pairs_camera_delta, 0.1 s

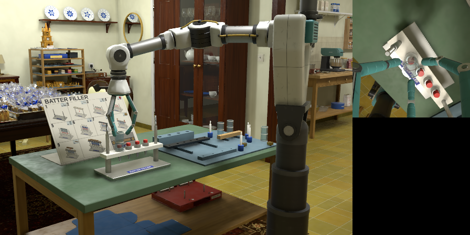R -219 55 1522, -1 98 19, 43 -17 89, 46, tips 0 -29 199, 25 14 199, -25 15 200. Base. Camera 507, 0 -98 -19

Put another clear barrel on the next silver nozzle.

position x=-9 y=-45 z=+14 rotation rx=+0.0 ry=+0.0 rz=-0.1 grip=+1 thumb thumb_x=+0 thumb_y=+0 thumb_z=+0 index index_x=+0 index_y=+0 index_z=+0 middle middle_x=+0 middle_y=+0 middle_z=+0 | base forward=+0 left=+0 turn_left=+0.0
